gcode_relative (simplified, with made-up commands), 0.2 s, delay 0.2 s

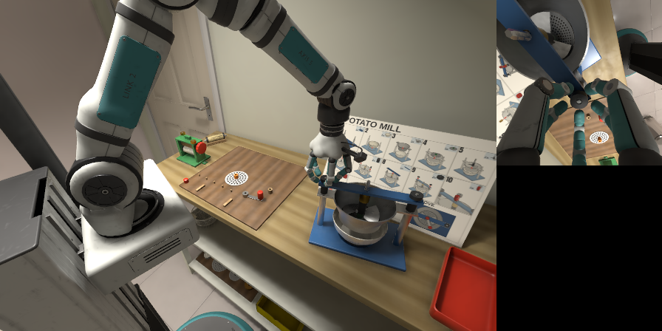R 569 -131 1223, 0 0 -100, -50 87 0, 39, tips 0 -28 147, 26 -8 146, 17 23 147, -16 22 146, -27 -8 146. Base. Camera 96 -456 1650, 44 70 -56, 81 -58 -10

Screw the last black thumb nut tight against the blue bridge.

G91 G1 X0.0 Y0.0 Z-0.4 A0.0 B0.1 C6.3 S24.9
M100 (thumb) 0.0 3.0 0.0
M100 (index) -2.0 1.3 0.1
M100 (middle) -2.1 -1.8 0.1
M100 (ring) 1.3 -1.7 0.1
M100 (little) 1.9 0.4 0.1
